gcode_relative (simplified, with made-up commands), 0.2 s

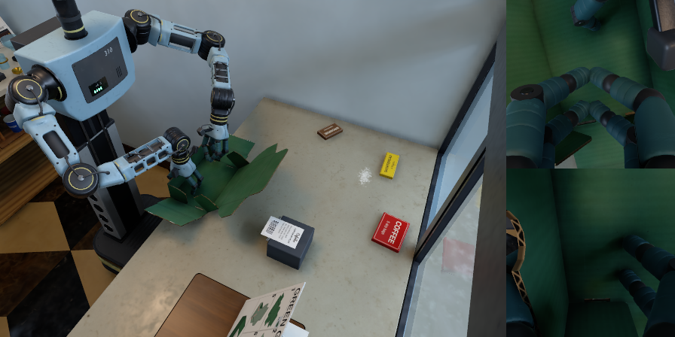R 404 -36 16, 2 0 -100, 100 0 2, 58, tips 19 -38 132, 19 36 131, -19 36 131, -19 -38 131. L 460 68 95, 0 -39 -92, -97 24 -10, 0, tips 19 6 131, 19 -7 130, -19 -7 131, -19 6 131. Base. Camera 1007 -689 1024, -31 61 -73, 89 46 0

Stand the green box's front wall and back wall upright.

T1 G91 G1 X0.0 Y0.0 Z0.0 A0.0 B0.0 C0.0 S62.4
T1 M100 (thumb) -1.3 -0.9 -1.2
T1 M100 (middle) 0.0 1.5 0.2
T2 G91 G1 X4.6 Y7.3 Z8.4 A4.6 B-5.0 C-11.1 S0.5
